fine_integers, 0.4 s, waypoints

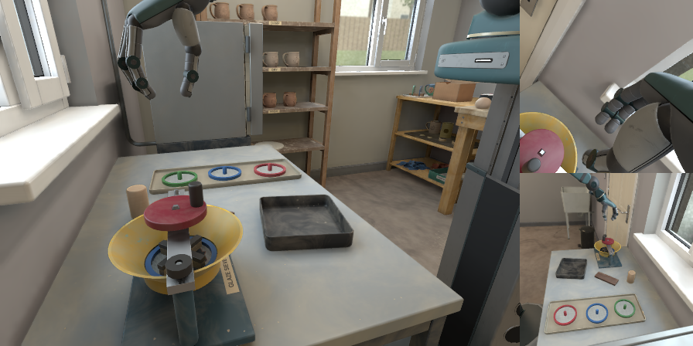R 698 291 1168, 0 0 -100, 92 39 0, 32, tips 15 23 124, 23 70 125, 6 70 125. Camera 564 688 1198, 2 -93 -36, -100 -2 -1
69811,29118,116753,17273,26225,37,3186,1487,2335,12421,2342,7025,12499,608,7016,12516

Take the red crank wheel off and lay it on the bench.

69116,29325,107470,17222,26251,32,3209,1510,2342,12436,2340,7046,12503,605,7035,12522
